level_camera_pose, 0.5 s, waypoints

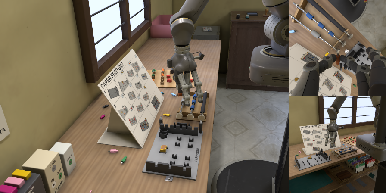R 132 542 1070, 2 100 -3, 36 -3 -93, 8, tips 0 -16 176, 30 94 176, 0 16 178, -30 98 175. Base. Camera 686, -3 46 89, 100 6 0
R533636517502600497536497407008t500500500i500500500m500500500r500500500 B500500500

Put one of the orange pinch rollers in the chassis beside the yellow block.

R527647490503600498584496445000t500509497m500486494
